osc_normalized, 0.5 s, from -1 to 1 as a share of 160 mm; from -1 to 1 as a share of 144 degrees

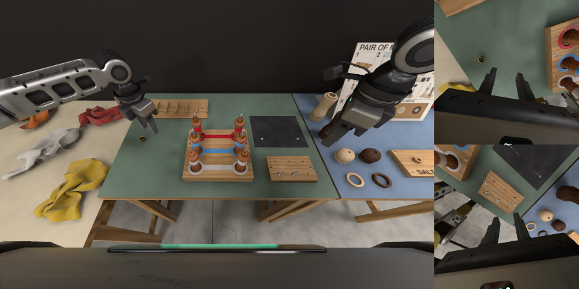R 341 -290 196, 0 0 -100, 77 -64 0, 30. L 452 238 108, 0 -1 -100, -51 -86 1, 42. Base. Head 0 55. Camera 112 0 489, 57 0 -82, 0 -100 0

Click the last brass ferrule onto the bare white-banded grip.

[0.000, 0.000, 0.000, 0.000, 0.000, 0.000, 0.45, 0.149, 0.407, -0.294, 0.000, 0.000, 0.076, 0.24, 0.000, 0.000, 0.000, 0.000, 0.000]
